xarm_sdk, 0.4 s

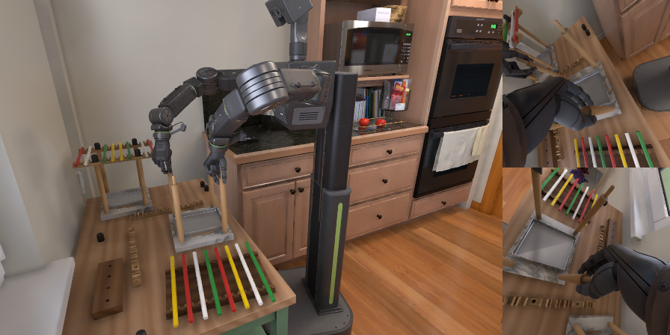R 561 -6 233, -6 -34 -94, 16 92 -34, 15, tips 10 23 105, 20 50 106, 4 51 105, -8 35 47, -18 35 43. L 367 156 233, -16 30 -94, -45 82 34, 15, tips 12 -25 104, 20 -52 105, 5 -53 105, -8 -35 48, -18 -34 43. Base. Camera 416 1066 614, -16 -92 -35, -98 17 -2
right.set_servo_cartesian([560.6, -6.3, 232.8, -159.9, -0.3, 170.0])
right.set_gripper_position(155)
right.move_thumb(10.5, 23.3, 104.7)
right.move_index(20.4, 49.9, 106.2)
right.move_middle(4.4, 51.4, 105.1)
right.move_ring(-8.3, 34.9, 47.2)
right.move_little(-18.0, 34.6, 43.1)
left.set_servo_cartesian([366.7, 156.3, 232.7, 159.9, 0.4, -151.5])
left.set_gripper_position(162)
left.move_thumb(11.7, -24.8, 104.5)
left.move_index(19.7, -52.2, 105.3)
left.move_middle(4.5, -53.3, 104.8)
left.move_ring(-8.0, -34.9, 47.7)
left.move_little(-17.8, -33.7, 43.4)
base.move(0.0, 0.0, 0.0)

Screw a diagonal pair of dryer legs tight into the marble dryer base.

right.set_servo_cartesian([561.0, -8.0, 231.9, -159.8, 0.0, 111.2])
right.set_gripper_position(2)
right.move_thumb(15.2, 41.2, 99.8)
right.move_index(18.2, 40.7, 102.9)
right.move_middle(4.7, 44.8, 102.2)
right.move_ring(-8.8, 35.3, 46.7)
right.move_little(-17.7, 34.6, 43.0)
left.set_servo_cartesian([364.4, 155.4, 233.1, 160.0, 0.2, -207.3])
left.set_gripper_position(8)
left.move_thumb(13.9, -40.0, 99.5)
left.move_index(18.5, -44.6, 103.2)
left.move_middle(5.0, -46.4, 101.7)
left.move_ring(-9.0, -35.8, 46.8)
left.move_little(-17.8, -34.6, 42.5)
